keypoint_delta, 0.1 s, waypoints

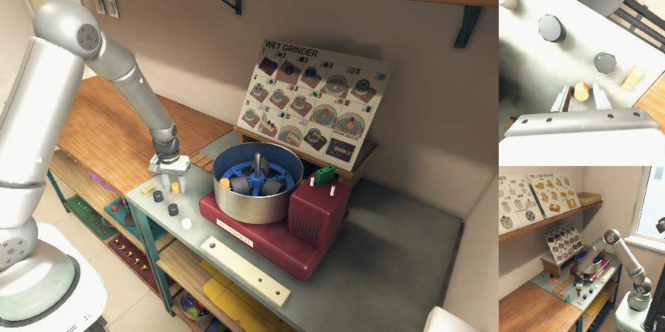R -249 640 729, 0 100 0, -99 0 15, 43. Base. Camera 1494, 0 60 80, 100 0 0

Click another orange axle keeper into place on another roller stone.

R500499500500500500500501500 B500500500
